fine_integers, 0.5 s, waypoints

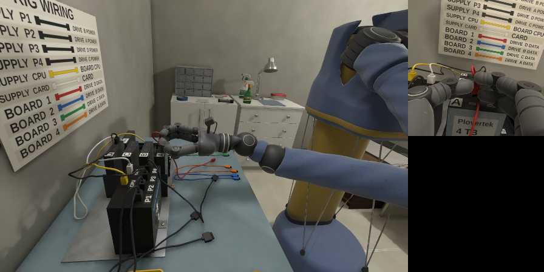R 282 -983 989, -1 -100 2, -99 1 11, 3, tips 0 -16 159, 15 6 161, -15 14 161. Base. Camera 787 -902 1231, -91 9 -41, 7 100 7
28219,-98259,98879,12377,-11128,11325,305,0,-1561,15938,1517,621,16143,-1517,1367,16086,0,0,0

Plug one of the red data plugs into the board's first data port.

28289,-98031,98409,12279,-12592,10526,0,0,-1109,15688,1517,265,15918,-1517,967,15879,0,6,4
